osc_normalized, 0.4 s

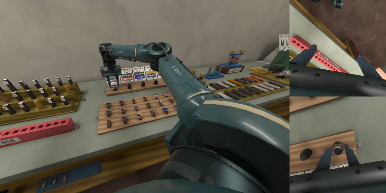R 602 -337 35, 0 0 -100, 51 86 0, 37. L 427 196 207, 0 0 -100, 0 100 0, 110. Base. Head -48 35. Camera 89 -65 332, 55 -60 -57, -74 -67 0

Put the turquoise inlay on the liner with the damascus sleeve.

[-0.050, -0.017, 0.109, 0.000, 0.000, 0.000, 0.32, 0.000, 0.000, 0.000, 0.000, 0.000, 0.000, -1.00, 0.000, 0.000, 0.000, 0.000, 0.000]
